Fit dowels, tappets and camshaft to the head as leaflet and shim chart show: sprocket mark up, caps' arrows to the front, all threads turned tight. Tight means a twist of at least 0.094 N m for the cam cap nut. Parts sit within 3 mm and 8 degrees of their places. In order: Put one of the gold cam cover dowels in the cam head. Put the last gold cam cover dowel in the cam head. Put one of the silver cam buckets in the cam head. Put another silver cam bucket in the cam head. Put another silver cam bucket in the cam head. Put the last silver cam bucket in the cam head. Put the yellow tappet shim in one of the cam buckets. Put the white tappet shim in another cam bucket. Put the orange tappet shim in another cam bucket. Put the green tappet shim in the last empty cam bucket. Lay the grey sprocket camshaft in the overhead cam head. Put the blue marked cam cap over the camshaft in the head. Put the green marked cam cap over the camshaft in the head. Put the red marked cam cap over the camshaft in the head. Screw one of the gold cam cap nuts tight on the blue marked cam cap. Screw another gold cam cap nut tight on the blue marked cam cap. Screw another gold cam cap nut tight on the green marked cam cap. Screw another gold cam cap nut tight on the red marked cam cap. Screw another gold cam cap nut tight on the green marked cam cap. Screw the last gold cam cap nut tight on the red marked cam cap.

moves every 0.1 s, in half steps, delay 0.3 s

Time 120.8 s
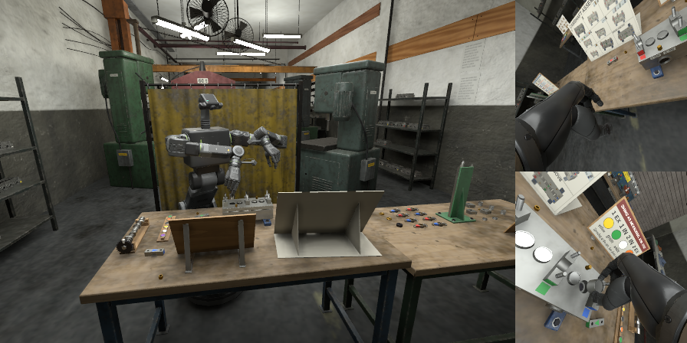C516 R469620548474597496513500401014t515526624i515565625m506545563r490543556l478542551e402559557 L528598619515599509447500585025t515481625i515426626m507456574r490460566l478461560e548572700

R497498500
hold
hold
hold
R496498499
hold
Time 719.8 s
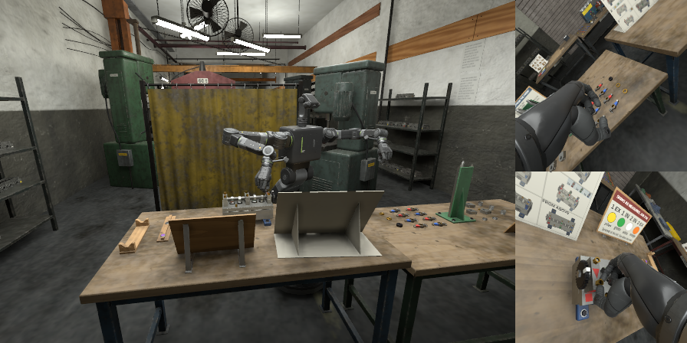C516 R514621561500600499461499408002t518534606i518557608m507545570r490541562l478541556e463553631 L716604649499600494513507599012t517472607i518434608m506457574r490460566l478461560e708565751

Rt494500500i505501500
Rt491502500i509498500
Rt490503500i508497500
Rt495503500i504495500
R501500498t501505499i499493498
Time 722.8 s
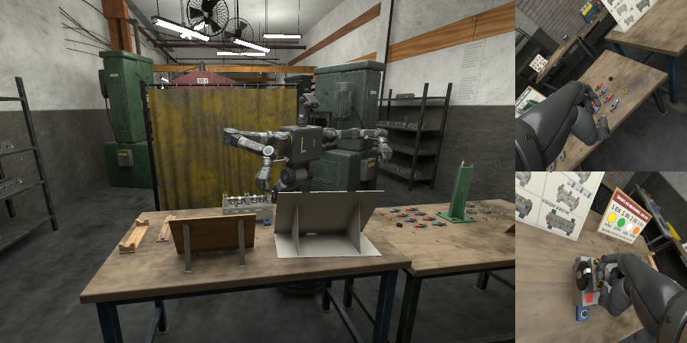C516 R514621560500600499461499408000t510538606i527555608m507545570r490541562l478541556e463553631 L716604649499600494513506599012t517472607i518434608m506457574r490460566l478461560e708565751

Rt507505497
Rt507505497i496494496
Rt507505497
Rt507505497
Rt507505497
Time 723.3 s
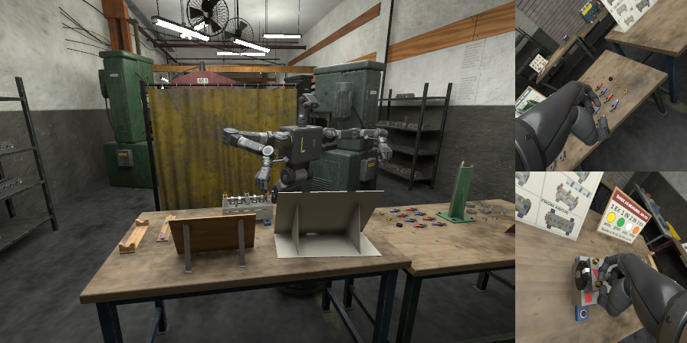C516 R513621561500600499460499408000t513537606i522556608m507545570r490541562l478541556e463553631 L715604649499600494513507599012t517472607i518434608m506457574r490460566l478461560e708565751

Rt505497500i498502500
Rt505496500i498506500
Rt504496500
Rt500498500i502504500
Rt494500500i506500500
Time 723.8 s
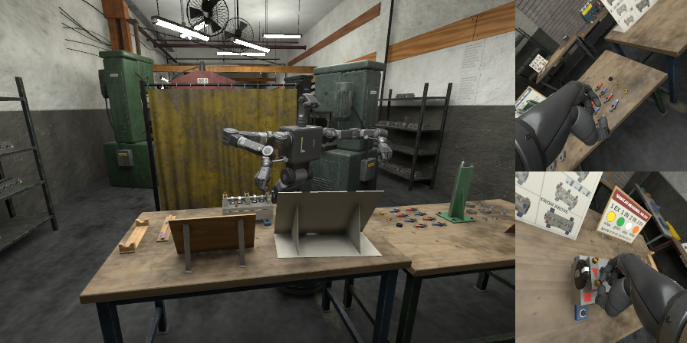C516 R513621561500600500461500408002t516534606i519557608m507545570r490541562l478541556e463553631 L715604649499600494513507599012t517472607i518434608m506457574r490460566l478461560e708565751

Rt490502500i509498500
Rt491503500i508497500
Rt496504500i503495500
Rt502506499i498493498
Rt506509498i495491497
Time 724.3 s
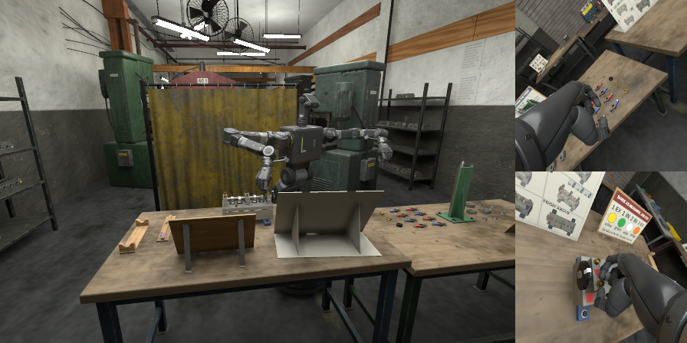C516 R514621560500600499461499408005t511532606i526560608m507545570r490541562l478541556e463553631 L716604649499600494513507599012t517472607i518434608m506457574r490460566l478461560e708565751

Rt507507498
Ri496494497
Rt506505497
Rt506505497i496494496
Rt507506496i496494496
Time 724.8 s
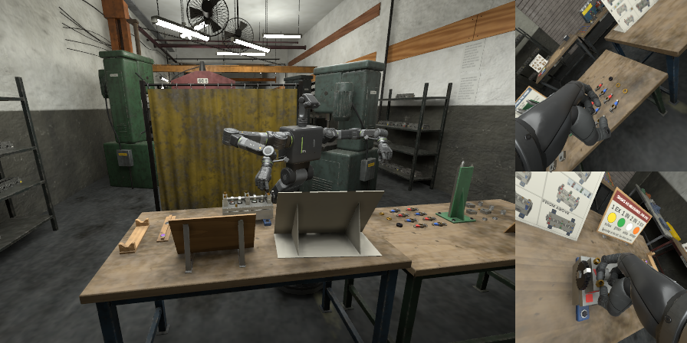C516 R514621561500600499461499408000t511537607i526555608m507545570r490541562l478541556e463553631 L716604649499600494513507599012t517472607i518434608m506457574r490460566l478461560e708565751

Ri496494496
Rt507507496
Ri497493496
Rt506508496
Rt503500499i498501499
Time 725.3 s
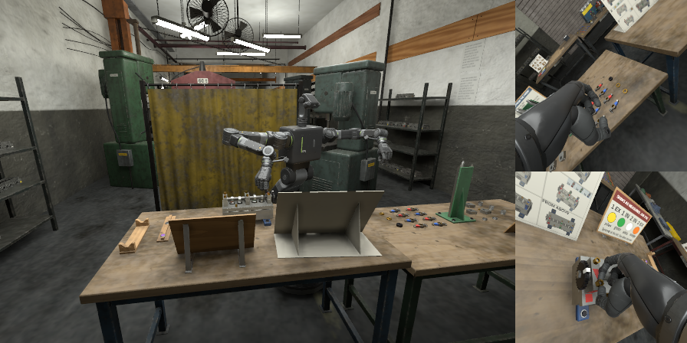C516 R514621561500600499461499408001t514534607i522557608m507545570r490541562l478541556e463553631 L716604649499600494513507599012t517472607i518434608m506457574r490460566l478461560e708565751

Rt503499499i500503500
Rt502498499i499505500
Rt501498499i501504500
Rt496500499i505502500
Rt491501500i508499500
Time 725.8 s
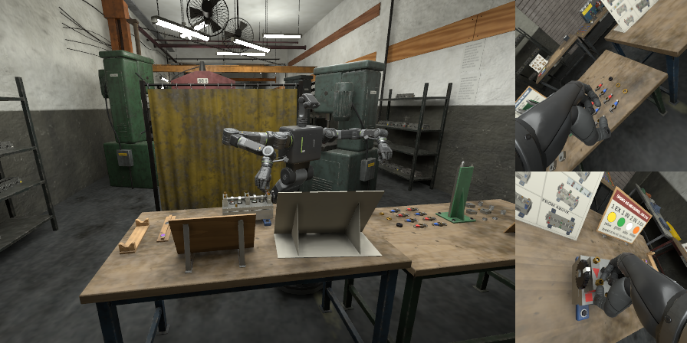C516 R514621561500600499461500408003t518533606i518558608m507545570r490541562l478541556e463553631 L716604649499600494513507599012t517472607i518434608m506457574r490460566l478461560e708565751

Rt490502500i509497500
Rt494503500i505496500
Rt500505499i500494499
Rt504508498i495491497
Rt506509498i495491497
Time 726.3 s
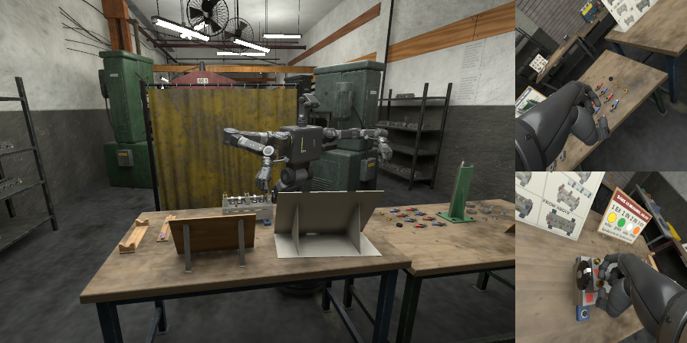C516 R514621561500600499461499408004t509533606i528560608m507545570r490541562l478541556e463553631 L716604649499600494513507599012t517472607i518434608m506457574r490460566l478461560e708565751

Rt506506499i496493497
hold
Rt506505497i495494495
Rt507505496
Rt507506496i495494495
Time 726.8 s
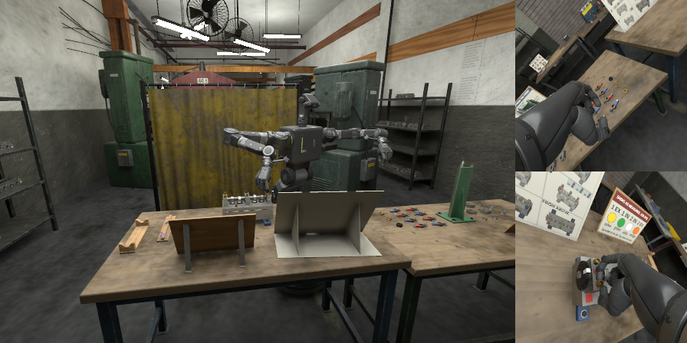C516 R514621560500600499461499408000t511537607i527555608m507545570r490541562l478541556e463553631 L716604649499600494513507599012t517472607i518434608m506457574r490460566l478461560e708565751

Rt507507496
Ri497493496
Rt505508496
Rt505508496
Rt503499500i499502500
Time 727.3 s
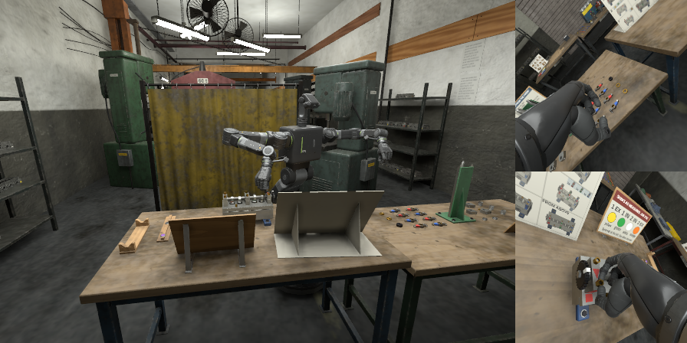C516 R514621561500600499461499408002t516534606i521557608m507545570r490541562l478541556e463553631 L716604649499600494513507599012t517472607i518434608m506457574r490460566l478461560e708565751

Rt502498499i499505500
Rt501498499
Rt498499499i503503500
Rt493501500i507500500
Rt490502500i509497500
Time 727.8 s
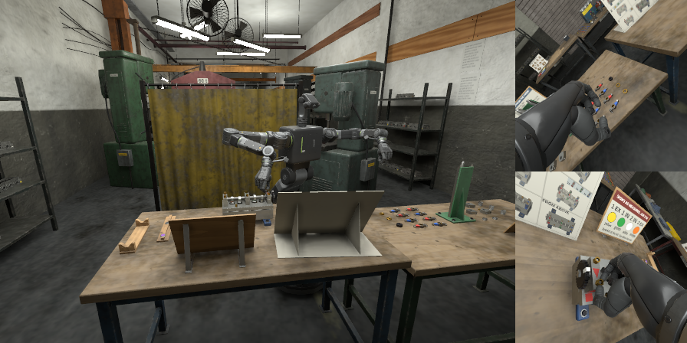C516 R514621561500600499461499408005t518532606i518560608m507545570r490541562l478541556e463553631 L716604649499600494513507599012t517472607i518434608m506457574r490460566l478461560e708565751

Rt492503500i507496500
Rt497504499i502495499
Rt503507499i497493498
Rt506509498i495491497
Rt506506499
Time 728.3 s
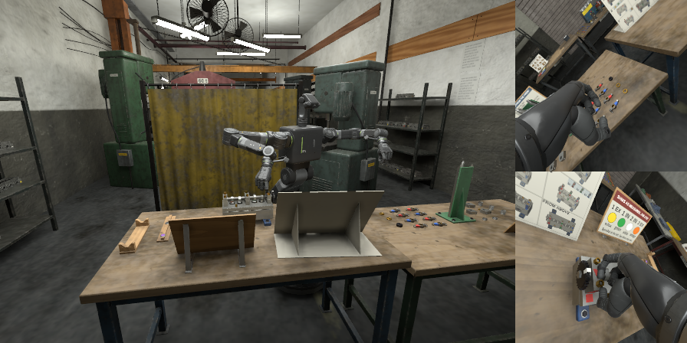C516 R514621561500600499461499408003t508534606i528558608m507545570r490541562l478541556e463553631 L716604649499600494513507599012t517472607i518434608m506457574r490460566l478461560e708565751

Rt506505498
Rt506505497i495494496
Rt507505497
hold
Rt507507496i497493495
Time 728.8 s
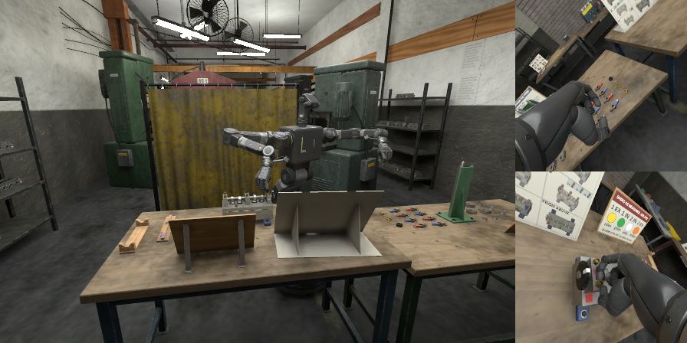C516 R514621560500600499461499408000t511537607i526555608m507545570r490541562l478541556e463553631 L716604649499600494513507599012t517472607i518434608m506457574r490460566l478461560e708565751

Rt506507496
Rt506508496i498493496
hold
Rt503500499i499501499
Rt503499499i499504499
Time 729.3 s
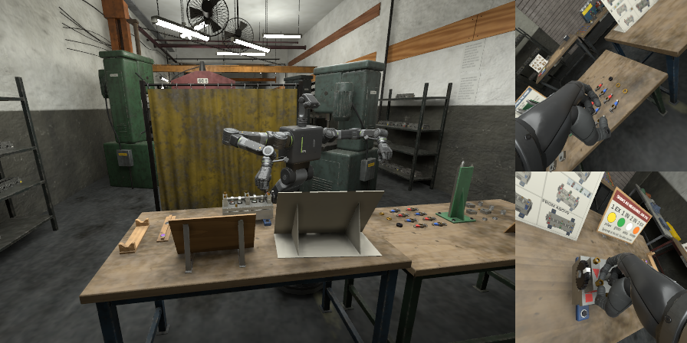C516 R514621561500600499461499408002t516534607i520557608m507545570r490541562l478541556e463553631 L716604649499600494513507599012t517472607i518434608m506457574r490460566l478461560e708565751

Rt503498499i499505500
Rt499498499i501503500
Rt494499500i505501500
Rt490501500i508498500
Rt490503500i508497500
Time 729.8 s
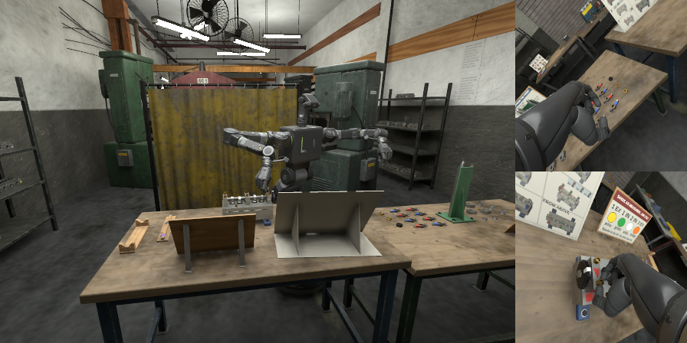C516 R514621561500600499461500408006t519532606i518561608m507545570r490541562l478541556e463553630 L716604649499600494513507599012t517472607i518434608m506457574r490460566l478461560e708565751

Rt495503500i504495500
Rt501506499i499493498
R501500498t505508498i495491497
Rt506509498i495492497
Rt506505499
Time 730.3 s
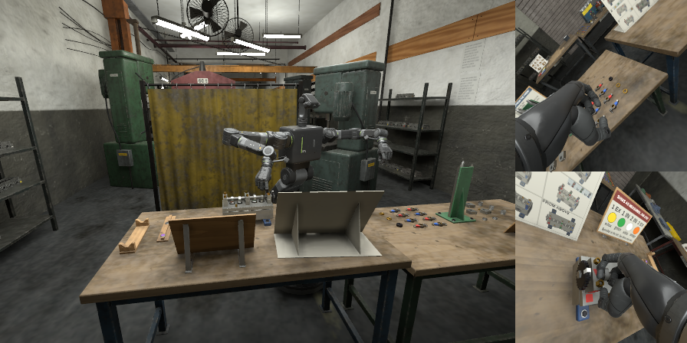C516 R514621561500600499461499408002t508534606i528557608m507545570r490541562l478541556e463553631 L716604649499600494513507599012t517472607i518434608m506457574r490460566l478461560e708565751

Rt506505498
Rt507505497i496493496
hold
Rt508505497i496494496
Ri496493496
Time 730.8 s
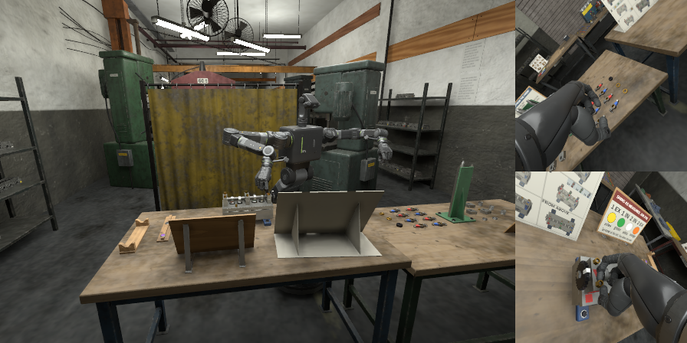C516 R514621560500600499461499408000t511537606i526556609m507545570r490541562l478541556e463553631 L716604649499600494513507599012t517472607i518434608m506457574r490460566l478461560e708565751

Rt508505497
Ri499494496
Rt507505497i500495497
Rt505502498i500498498
Rt505498500i499504500
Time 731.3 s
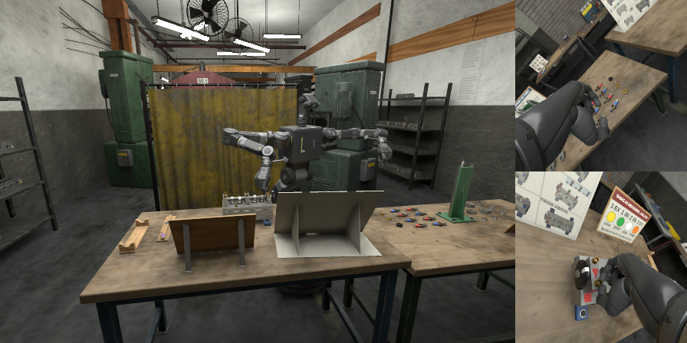C516 R513621561500600499460500408000t514537606i519555608m507545570r490541562l478541556e462553631 L715604649499600494513507599012t517472607i518434608m506457574r490460566l478461560e708565751

Rt505495500i499507500
hold
hold
Rt500499500i500501500
Rt499500500i501500500
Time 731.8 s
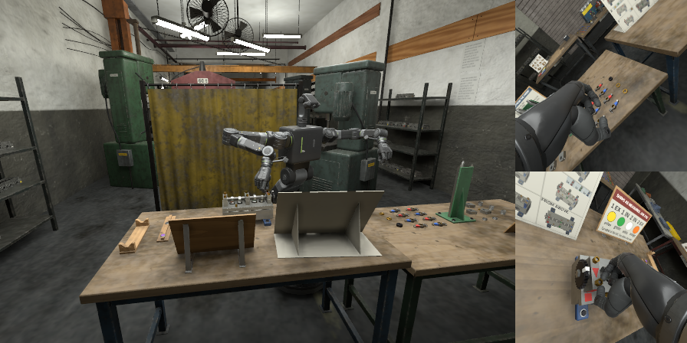C516 R514621561500600499461500408006t518532606i518561607m507545570r490541562l478541556e463553631 L716604649499600494513507599012t517472607i518434608m506457574r490460566l478461560e708565751

Rt500501500i500501500
Rt499499500m500499503r500500502l500499501
Rt499499501i499502501m500499504r500499503l501498503
Rm500499504r500499503
R501498498496488502500t499499500l501499502
